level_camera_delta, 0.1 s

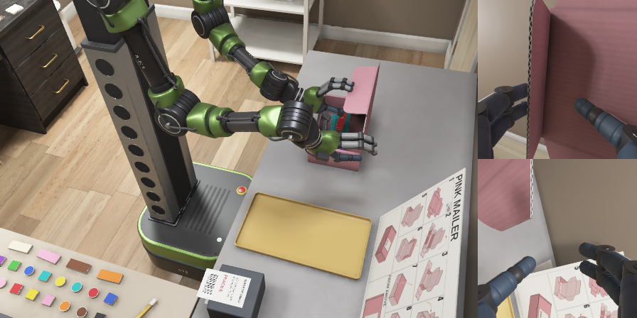R 242 893 788, 91 40 1, 39 -87 -30, 49, tips 0 -34 145, 12 33 147, -12 33 147. L 250 912 1024, 89 -31 -32, 29 95 -11, 49, tips 0 28 144, 12 -38 146, -12 -38 146. Base. Camera 1096, -7 75 66, 100 9 0

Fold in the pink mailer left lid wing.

R500500500500500500501t500500500i500500500m500500500 L497522500506500515513t500513502i500498501m500498501 B500500500
